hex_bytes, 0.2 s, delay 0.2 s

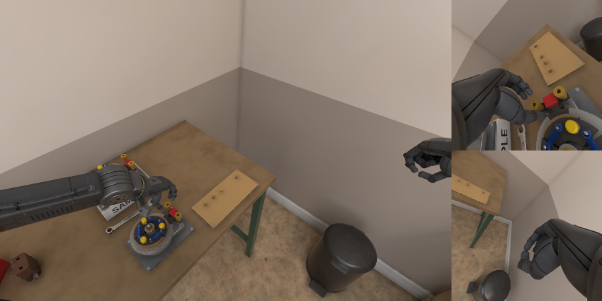R 415 349 298, 0 100 0, -34 0 94, 0, tips 15 32 90, 16 47 92, 5 37 62, -8 34 55, -18 33 50. L -179 541 355, 0 100 0, -55 -1 -84, 28, tips 13 -19 105, 20 -59 105, 5 -60 106, -8 -34 55, -18 -33 50. Base. Camera 640, 0 68 73, 100 0 0

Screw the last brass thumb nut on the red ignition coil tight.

800800800800800800FFF8008008008008008008008008008008008008008008008087FF81B7FF805655A75800800800800800800800800800800800800800800800800800800
